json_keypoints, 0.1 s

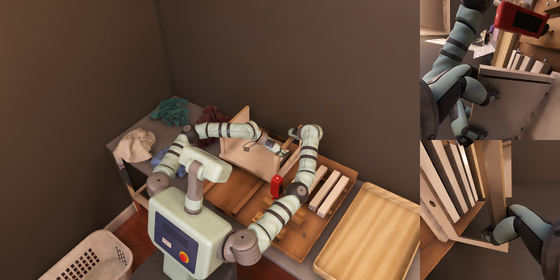R 780 -67 214, 57 7 -82, -7 100 4, 9, tips 13 29 104, 18 50 105, 3 51 105. L 632 -70 218, 49 -23 -84, 9 97 -22, 9, tips 13 -28 104, 18 -50 105, 4 -51 105. Base. Camera -333 -600 1373, 50 52 -69, 65 -75 -9
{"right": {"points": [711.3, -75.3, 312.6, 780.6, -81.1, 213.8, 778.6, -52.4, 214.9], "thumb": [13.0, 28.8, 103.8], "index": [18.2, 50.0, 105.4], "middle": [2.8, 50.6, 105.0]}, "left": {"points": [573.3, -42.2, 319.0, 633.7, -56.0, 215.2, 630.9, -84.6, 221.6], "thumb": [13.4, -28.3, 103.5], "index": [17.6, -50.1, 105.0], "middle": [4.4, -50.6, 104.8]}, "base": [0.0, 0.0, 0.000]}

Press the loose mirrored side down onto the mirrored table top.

{"right": {"points": [711.5, -75.2, 312.9, 780.5, -76.6, 214.3, 779.2, -56.7, 215.1], "thumb": [20.9, 72.8, 69.2], "index": [15.0, 14.2, 81.3], "middle": [4.4, 31.5, 94.4]}, "left": {"points": [573.0, -41.7, 318.7, 633.0, -61.0, 216.1, 631.0, -80.4, 220.5], "thumb": [18.4, -65.8, 80.6], "index": [16.0, -23.1, 90.5], "middle": [4.3, -35.7, 96.9]}, "base": [-0.1, 0.0, 0.000]}
